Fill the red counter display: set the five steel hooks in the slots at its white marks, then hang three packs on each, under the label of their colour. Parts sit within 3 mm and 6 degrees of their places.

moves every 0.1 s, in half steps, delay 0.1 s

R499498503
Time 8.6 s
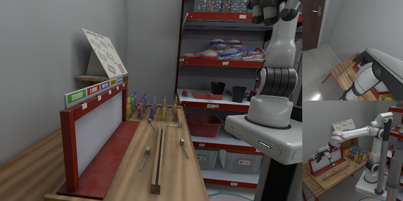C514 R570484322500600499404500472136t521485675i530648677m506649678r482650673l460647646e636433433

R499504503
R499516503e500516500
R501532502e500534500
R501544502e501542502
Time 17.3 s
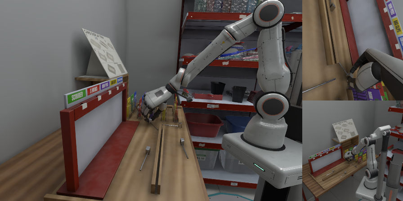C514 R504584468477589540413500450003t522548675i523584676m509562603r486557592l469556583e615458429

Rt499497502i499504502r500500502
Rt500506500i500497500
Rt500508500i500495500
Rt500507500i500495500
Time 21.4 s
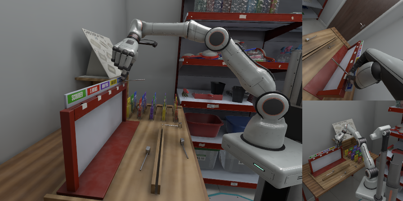C514 R470525453474596496493494400000t522553676i523582678m509564589r485561580l469559572e576480447

R498502501501502496500
R497504499500502494500
R497506499498502494500
R498508501
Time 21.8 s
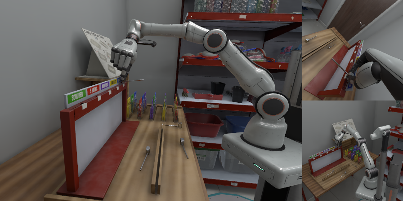C514 R469526453477597496492494401000t522553676i523582678m509564589r485561580l469559572e573483448

R502506499
R504506499
R502508499
R500510500
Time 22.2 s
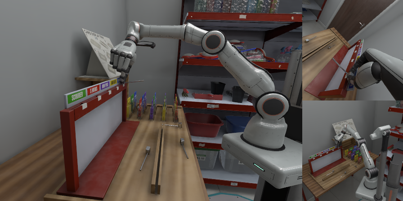C514 R469528453478597496491494401000t522553676i523582678m509564589r485561580l469559572e573483448

R502510499
R502498499
hold
hold
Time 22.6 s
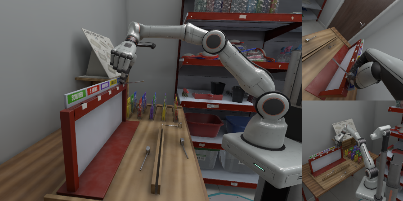C514 R469528453478597496491494401000t522554676i523582678m509564589r485561580l469559572e573483448

hold
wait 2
R502492499
R502486499
R504482499
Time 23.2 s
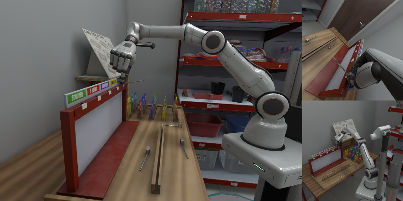C514 R468528453478597496491494401000t523553676i523582678m509564589r485561580l469559572e573484448

R504484499
R502490499
R502496499
hold
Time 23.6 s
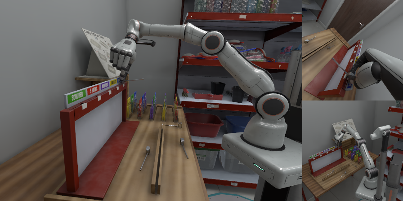C514 R468525453478597496491494401000t522553676i523582678m509564589r485561580l469559572e572484448

R503496497
hold
hold
hold
R504496499
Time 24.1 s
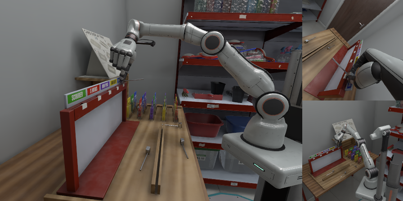C514 R468525453478597496491494401000t522553676i523582678m509564589r485561580l469559572e572484448

hold
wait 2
R504500501
R506500500
R506500500
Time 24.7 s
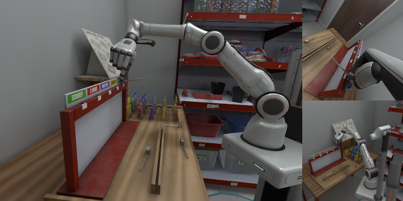C514 R469525453478597496491494401000t522553676i523582678m509564589r485561580l469559572e573484448

R506504500
R506506500
R504506501500498500500
R502506499
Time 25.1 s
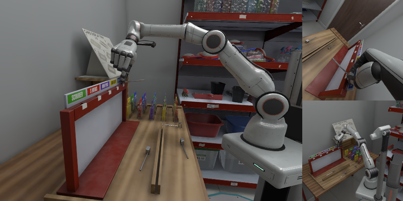C514 R469527453478597496491494401000t522553676i523582678m509564589r485561580l469559572e573483448

R501508497
R501508497
R502508499
R502498499
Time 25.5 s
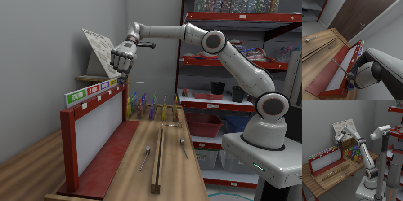C514 R469528453478597495492494401000t522554676i523582678m509564589r485561580l469559572e573483448

hold
hold
hold
hold
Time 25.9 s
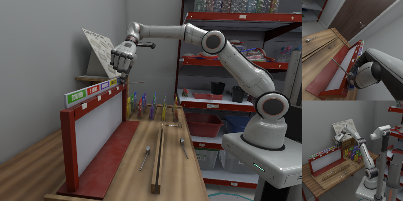C514 R469528453478597496492494401000t522554676i523582678m509564589r485561580l469559572e573483448

hold
R504492499
R504486499
R502482499
R502484499
R502490499
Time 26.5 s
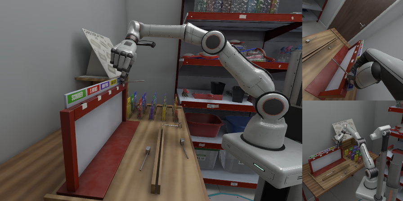C514 R469526453478597496492494401000t522554676i523582678m509564589r485561580l469559572e572484448

R504494499
hold
hold
hold
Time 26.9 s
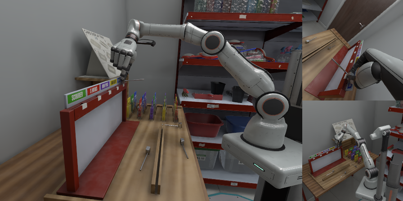C514 R469525453478597495492494401000t522554676i523582678m509564589r485561580l469559572e573484448

R501500497499502498500
R503502497499502496500
R503504497
R503506497499500498500
R501506497
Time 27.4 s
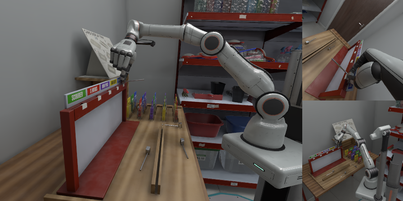C514 R469527453480598495491493401000t522554676i523582678m509564589r485561580l469559572e572485448

R500508500
R503506501
R503508503
R501512504t501510497i501489496
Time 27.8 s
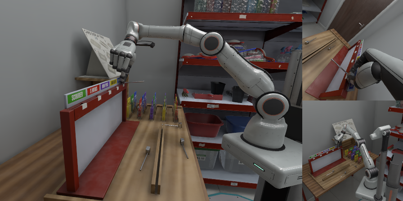C514 R469528453480598495491493401000t522554676i523582678m509564589r485561580l469559572e572485448

R502496499
hold
hold
hold
